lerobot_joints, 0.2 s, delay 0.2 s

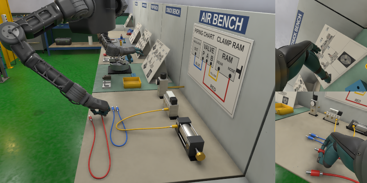R joints -58 57 9 110 105 -30 -58, 213 -357 875, -17 27 -95, 85 53 1, 1, tips 18 34 106, 19 57 108, 7 43 65, -10 41 58. L joints -53 24 -41 132 84 92 -102, 170 260 1023, 25 65 -71, -75 -34 -57, 96, tips 15 12 123, 21 -106 124, 4 -106 125, -13 -107 122. Torso joints 536. Base. Camera 710 -1111 1445, -32 84 -44, 93 36 1
{"right_j1.pos": -58.5, "right_j2.pos": 57.4, "right_j3.pos": 8.7, "right_j4.pos": 109.5, "right_j5.pos": 105.4, "right_j6.pos": -29.5, "right_j7.pos": -57.7, "right_grip.pos": 1, "right_thumb_x.pos": 18.1, "right_thumb_y.pos": 34.2, "right_thumb_z.pos": 105.9, "right_index_x.pos": 18.7, "right_index_y.pos": 56.7, "right_index_z.pos": 107.9, "right_middle_x.pos": 6.6, "right_middle_y.pos": 43.5, "right_middle_z.pos": 65.2, "right_ring_x.pos": -9.8, "right_ring_y.pos": 41.0, "right_ring_z.pos": 57.7, "left_j1.pos": -53.2, "left_j2.pos": 23.7, "left_j3.pos": -40.5, "left_j4.pos": 132.0, "left_j5.pos": 83.7, "left_j6.pos": 91.9, "left_j7.pos": -102.3, "left_grip.pos": 100, "left_thumb_x.pos": 15.0, "left_thumb_y.pos": 12.0, "left_thumb_z.pos": 123.1, "left_index_x.pos": 21.1, "left_index_y.pos": -105.6, "left_index_z.pos": 124.2, "left_middle_x.pos": 3.9, "left_middle_y.pos": -106.2, "left_middle_z.pos": 125.3, "left_ring_x.pos": -12.6, "left_ring_y.pos": -106.9, "left_ring_z.pos": 121.5, "t1.pos": 536.1, "forward.pos": 0.0, "left.pos": 0.0, "turn_left.pos": 0.0}

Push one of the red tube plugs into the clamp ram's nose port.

{"right_j1.pos": -55.7, "right_j2.pos": 68.1, "right_j3.pos": 5.1, "right_j4.pos": 112.7, "right_j5.pos": 101.6, "right_j6.pos": -14.8, "right_j7.pos": -31.2, "right_grip.pos": 0, "right_thumb_x.pos": 20.9, "right_thumb_y.pos": 55.4, "right_thumb_z.pos": 92.3, "right_index_x.pos": 23.7, "right_index_y.pos": 33.7, "right_index_z.pos": 90.9, "right_middle_x.pos": 6.6, "right_middle_y.pos": 44.5, "right_middle_z.pos": 63.0, "right_ring_x.pos": -9.8, "right_ring_y.pos": 42.2, "right_ring_z.pos": 56.0, "left_j1.pos": -53.2, "left_j2.pos": 23.7, "left_j3.pos": -40.6, "left_j4.pos": 132.1, "left_j5.pos": 83.6, "left_j6.pos": 91.9, "left_j7.pos": -102.4, "left_grip.pos": 100, "left_thumb_x.pos": 15.0, "left_thumb_y.pos": 11.9, "left_thumb_z.pos": 123.1, "left_index_x.pos": 21.1, "left_index_y.pos": -105.6, "left_index_z.pos": 124.2, "left_middle_x.pos": 3.9, "left_middle_y.pos": -106.2, "left_middle_z.pos": 125.3, "left_ring_x.pos": -12.6, "left_ring_y.pos": -106.9, "left_ring_z.pos": 121.5, "t1.pos": 535.3, "forward.pos": 0.0, "left.pos": 0.0, "turn_left.pos": 0.0}
